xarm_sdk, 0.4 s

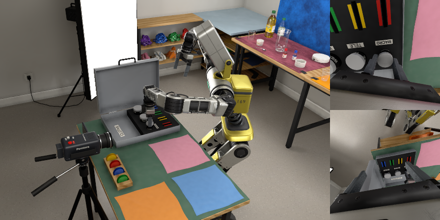R 267 -176 283, 22 13 -97, -49 87 1, 110. L 439 94 78, 0 -1 -100, -14 99 -1, 41. Base. Camera 350 1597 1130, 0 -84 -54, -100 -2 3
right.set_servo_cartesian([267.3, -176.5, 283.0, 179.7, 15.0, -150.6])
right.set_gripper_position(850)
left.set_servo_cartesian([438.9, 94.2, 78.1, -179.6, -0.1, -172.2])
left.set_gripper_position(319)
base.move(0.0, 0.0, 0.0)

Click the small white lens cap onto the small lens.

right.set_servo_cartesian([267.2, -176.5, 283.1, 179.7, 15.0, -150.6])
left.set_servo_cartesian([438.7, 94.3, 75.3, -180.2, 0.1, -172.2])
left.set_gripper_position(242)
